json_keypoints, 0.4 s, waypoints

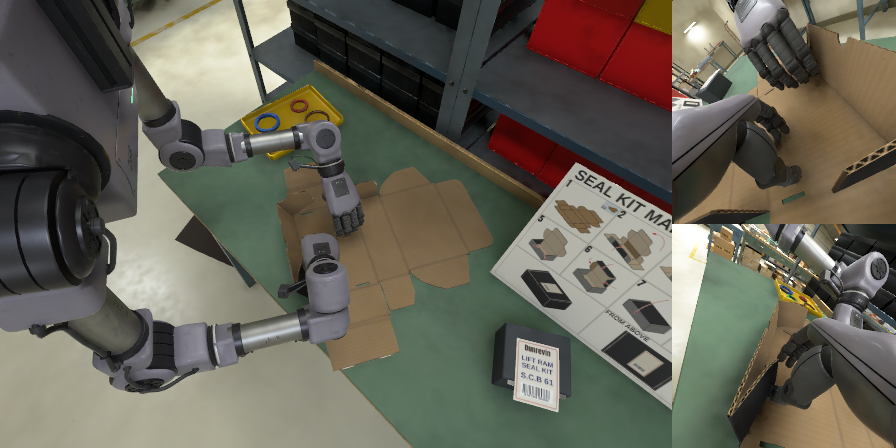R 273 -49 42, -8 18 -98, 12 98 17, 37, tips 15 20 124, 23 71 125, 5 71 125, -13 72 122, -33 72 109. L 362 56 17, 0 -1 -100, -8 100 -1, 50, tips 15 -14 124, 23 -79 125, 5 -79 125, -14 -80 122, -35 -80 109. Base. Camera 275 -452 841, 8 52 -85, 96 -26 -6
{"right": {"points": [282.1, -71.4, 159.5, 269.2, -77.0, 37.0, 276.0, -21.8, 46.8], "thumb": [15.1, 19.9, 124.3], "index": [22.7, 71.4, 125.5], "middle": [5.0, 71.4, 125.1], "ring": [-13.0, 72.1, 121.7], "little": [-33.4, 72.4, 109.4]}, "left": {"points": [361.9, 57.2, 137.0, 359.1, 91.3, 16.8, 364.9, 21.5, 17.2], "thumb": [15.0, -14.1, 123.7], "index": [23.4, -79.1, 125.3], "middle": [5.0, -79.2, 125.1], "ring": [-13.7, -79.7, 121.9], "little": [-34.9, -79.6, 109.5]}, "base": [0.0, 0.0, 0.000]}

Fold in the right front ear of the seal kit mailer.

{"right": {"points": [280.2, -71.3, 158.5, 267.4, -74.3, 36.5, 273.7, -24.3, 45.4], "thumb": [15.6, 25.3, 123.5], "index": [22.7, 71.3, 125.7], "middle": [5.0, 70.9, 125.2], "ring": [-12.6, 72.0, 121.7], "little": [-33.8, 72.1, 109.4]}, "left": {"points": [359.0, 57.5, 126.3, 355.3, 95.8, 6.9, 361.3, 23.0, 5.7], "thumb": [14.0, -12.1, 124.6], "index": [23.7, -79.5, 125.6], "middle": [5.0, -80.3, 127.0], "ring": [-14.0, -79.9, 121.9], "little": [-35.4, -79.7, 109.5]}}
